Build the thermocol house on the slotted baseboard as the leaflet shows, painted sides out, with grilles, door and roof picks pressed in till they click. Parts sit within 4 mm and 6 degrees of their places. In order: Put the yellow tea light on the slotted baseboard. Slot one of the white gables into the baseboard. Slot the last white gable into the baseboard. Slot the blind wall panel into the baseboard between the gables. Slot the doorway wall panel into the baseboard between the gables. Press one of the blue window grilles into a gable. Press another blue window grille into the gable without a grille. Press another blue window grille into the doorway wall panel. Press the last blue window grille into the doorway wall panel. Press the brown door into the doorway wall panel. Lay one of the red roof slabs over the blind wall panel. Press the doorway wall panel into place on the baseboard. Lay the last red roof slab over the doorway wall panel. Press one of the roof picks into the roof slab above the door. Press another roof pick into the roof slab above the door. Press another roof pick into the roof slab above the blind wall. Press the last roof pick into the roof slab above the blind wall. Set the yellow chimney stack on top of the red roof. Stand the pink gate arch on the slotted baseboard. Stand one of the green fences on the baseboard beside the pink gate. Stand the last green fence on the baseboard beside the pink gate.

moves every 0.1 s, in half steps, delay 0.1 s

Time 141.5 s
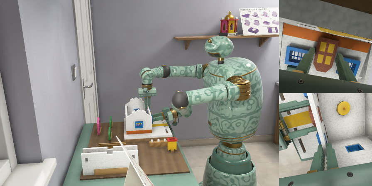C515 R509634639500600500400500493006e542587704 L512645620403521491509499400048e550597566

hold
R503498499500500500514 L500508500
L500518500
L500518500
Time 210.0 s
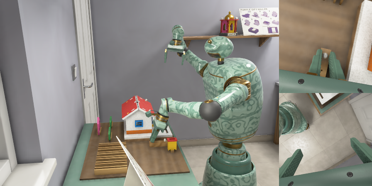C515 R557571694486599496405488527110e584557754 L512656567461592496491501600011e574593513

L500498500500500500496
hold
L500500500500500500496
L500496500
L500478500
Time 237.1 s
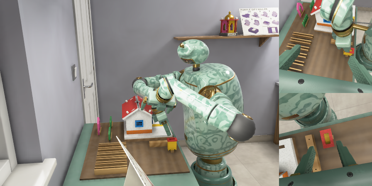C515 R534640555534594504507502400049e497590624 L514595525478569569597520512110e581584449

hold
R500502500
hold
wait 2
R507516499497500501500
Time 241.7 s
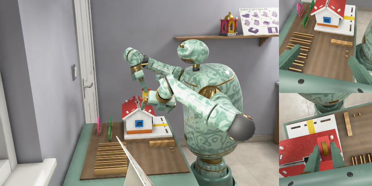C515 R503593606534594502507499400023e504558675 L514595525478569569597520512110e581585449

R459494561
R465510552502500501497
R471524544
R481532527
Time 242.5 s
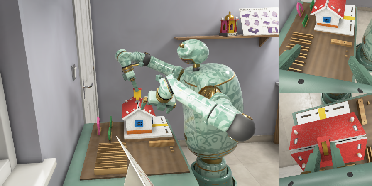C515 R493599621534594503507500400023e508560683 L514595525478569569597520512110e581585449

hold
R501506503
R499512506502500501500
R500520504
R500524500
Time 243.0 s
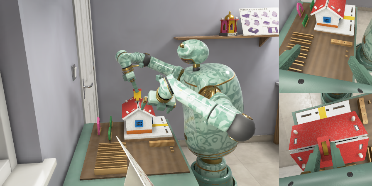C515 R493601622533594503507501400023e507562684 L514595525478569569597520512110e581585449

R500524500
R502522501
R502512501
hold
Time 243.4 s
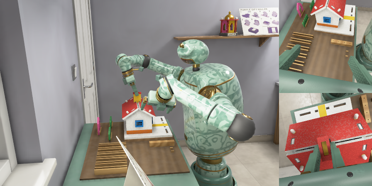C515 R493606622533594504507501400023e507565685 L514595525478569569597520512110e581585449

hold
R502500501500500500520
hold
hold
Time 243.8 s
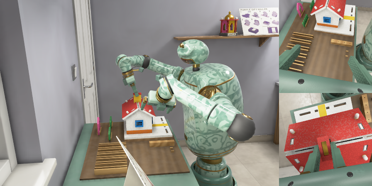C515 R493606622533594504507501400043e507565685 L514595525478569569597520512110e581585449

hold
R498496499
R494478499
R486460498499496502485
R466456498496486505500
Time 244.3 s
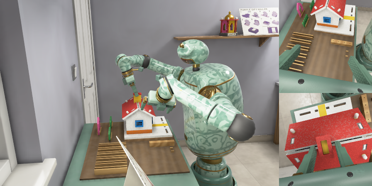C515 R492605622533594503507501400043e507563684 L514595525478569569597520512110e581585449

R446462498491474505500
R432478496486460507500
R425494495484452510500
R434502496486454511500
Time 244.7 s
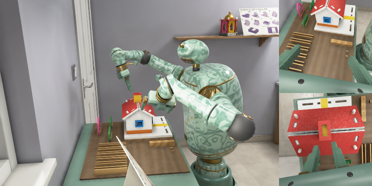C515 R479597621528596503531494405028e506555676 L514595525478569569597520512110e581585449

R446508498489460510500
R450512499491462509500
R448514499491462509500
R451516498491462509500
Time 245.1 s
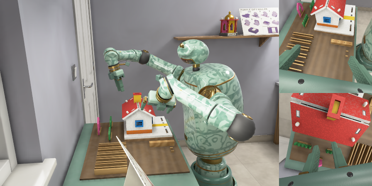C515 R466599620521598503559490420028e504555670 L514595525478569568597520512110e581585449

R453520497491462509500
R453524497491462509500
R452526498493462510500
R454530499494462508500
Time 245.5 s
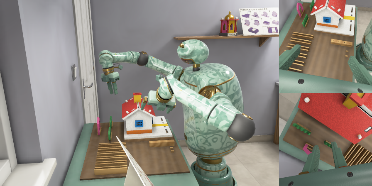C515 R457603619515599502578489439028e502557667 L514595525477569568597520512110e581585449

R455532497494460508500
R455536497496462509500
R452540498495462511500
R444552499495456511500
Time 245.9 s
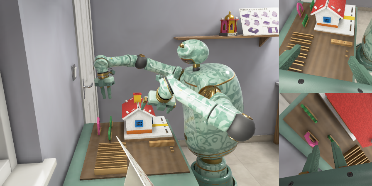C515 R445611619508600502595493469028e499563661 L514595525477569568597520512110e581585449

R438564496497450512500
R447572496498456510500
R461574498499468508500
R479560502499482506500
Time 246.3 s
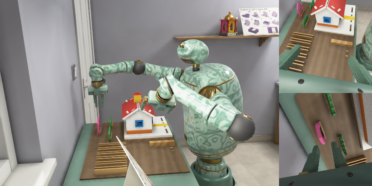C515 R433626618501600501600499502028e495573654 L514595525478569568597520512110e581585449

R493542501
R500522500
hold
hold
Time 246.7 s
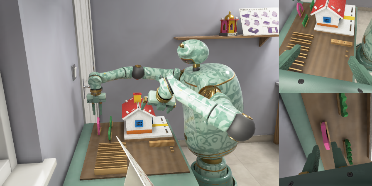C515 R431634618499600501600501507028e495576655 L514595525478569569597520512110e581585449

hold
hold
R501514503
R501528503
R501534503
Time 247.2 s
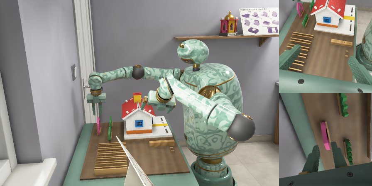C515 R431635618499600501600501507028e495577655 L514595525478569569597520512110e581585449

R501532503
R502530501
R502524501
R501514498
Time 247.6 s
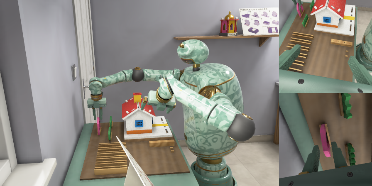C515 R432643618499600501600501507028e494582656 L514595525478569569597520512110e581585449

hold
hold
R502498501500500500497
hold
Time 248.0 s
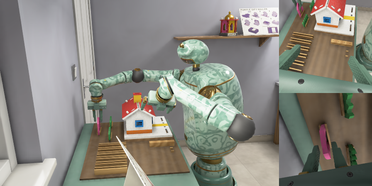C515 R432645618499600501600501507027e494582655 L514595525478569569597520512110e581585449

R501498503500500500497
hold
R500498500500500500497
hold
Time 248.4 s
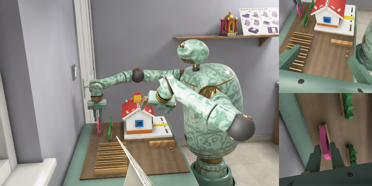C515 R432645618499600501600501507018e494582655 L514595525478569569597520512110e581585449

R503500499500500500497
R502500501
R500498500500500500497
R500498500
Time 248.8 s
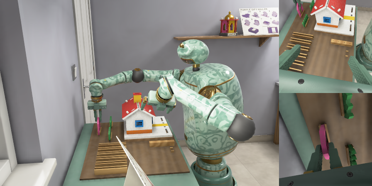C515 R432645618499600501600500507012e494582655 L514595525478569569597520512110e581585449

R502498501500500500497
hold
R500500500500500500497
R500500500
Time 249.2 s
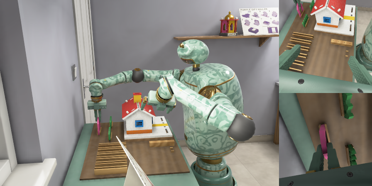C515 R432645618500600501600500507009e494582655 L514595525478569569597520512110e581585449

R502496501
R502478501
R502456501
R508432497
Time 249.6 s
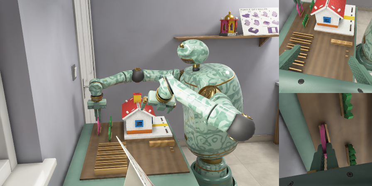C515 R432642618500600501600500507007e494579655 L514595525478569569597520512110e581585449

R513418495
R528414491
R541414486
R552418482
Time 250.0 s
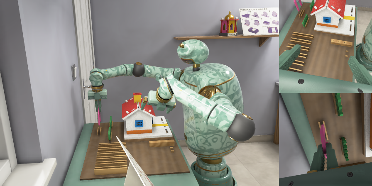C515 R436624617499600501600501507007e497568659 L514595525478569569597520512110e581585449

R556420479
R560426479
R563432478
R555446481
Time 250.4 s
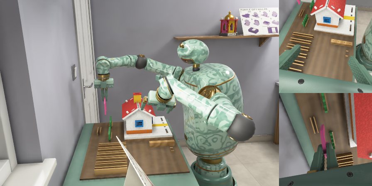C515 R448607612499600501600501507007e501557663 L514595525478569569597520512110e581585449

R547458484
R548462482
R548460482e510484507
R541464486
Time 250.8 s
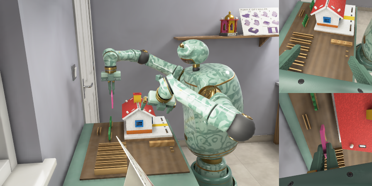C515 R458598609499600501600501507007e504553665 L514595525478569569597520512110e581585449

R531476490
R518488495
R505496498
R501498498498500499500
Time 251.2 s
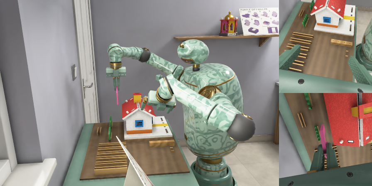C515 R464593606499600501600501507007e505550666 L514595525478569569597520512110e581585449

hold
hold
B498494500
B495483500
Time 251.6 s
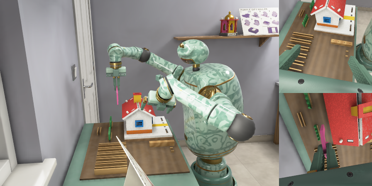C515 R464593606500600500600500507007e505551667 L514595525478569569597520512110e581585450

B492471501
B489462501
B487456500
B487453500
